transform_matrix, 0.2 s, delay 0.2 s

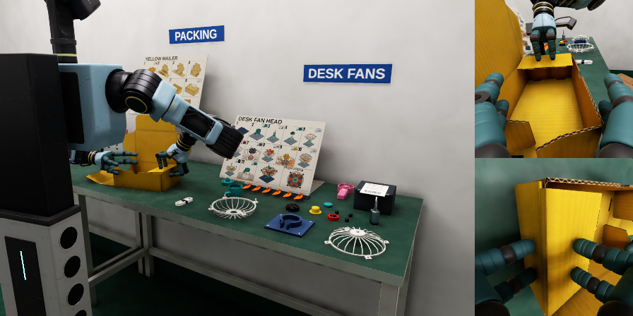R 435 -76 61, -2 55 -84, -1 84 55, 36, tips 19 -26 112, 19 26 112, -19 26 112, -19 -27 112. L 409 101 90, 3 -100 -8, -100 -2 -8, 112, tips 19 66 131, 19 -66 131, -19 -66 131, -19 66 131. Base. Camera -736 -784 455, 92 32 -24, 33 -94 0
right matrix: -1.000 -0.013 -0.015 0.435 -0.019 0.835 0.549 -0.076 0.006 0.550 -0.835 0.061; gripper: 0.036; thumb: 0.019 -0.026 0.112; index: 0.019 0.026 0.112; middle: -0.019 0.026 0.112; ring: -0.019 -0.027 0.112
left matrix: -0.081 -0.996 0.027 0.409 -0.085 -0.020 -0.996 0.101 0.993 -0.083 -0.083 0.090; gripper: 0.112; thumb: 0.019 0.066 0.131; index: 0.019 -0.066 0.131; middle: -0.019 -0.066 0.131; ring: -0.019 0.066 0.131
base: 0.000 0.000 0.000

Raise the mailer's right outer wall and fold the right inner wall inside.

right matrix: -1.000 -0.009 -0.004 0.436 -0.010 0.966 0.257 -0.078 0.001 0.257 -0.966 0.040; gripper: 0.029; thumb: 0.019 -0.024 0.110; index: 0.019 0.022 0.111; middle: -0.019 0.022 0.111; ring: -0.019 -0.022 0.110
left matrix: -0.075 -0.997 0.027 0.409 -0.083 -0.020 -0.996 0.100 0.994 -0.077 -0.081 0.090; thumb: 0.019 0.066 0.132; index: 0.019 -0.066 0.130; middle: -0.019 -0.064 0.132; ring: -0.019 0.063 0.133
